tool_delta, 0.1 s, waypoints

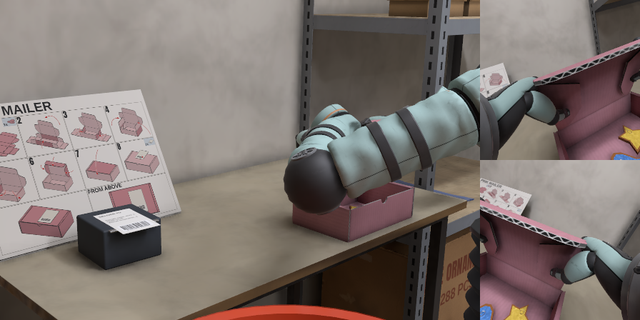R 280 332 1414, -57 81 -16, -64 -31 70, 1, tips 12 32 103, 17 45 105, 4 46 104. L 163 333 1306, 21 81 55, 64 31 -70, 2, tips 12 -31 103, 18 -46 104, 3 -46 104. Base. Camera 471, 0 25 97, 100 -1 0

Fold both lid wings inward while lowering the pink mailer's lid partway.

R497481505474501483499t499517493i499487495m500493497 L499519504526500516498t500484494i499511496m500505498 B500500500
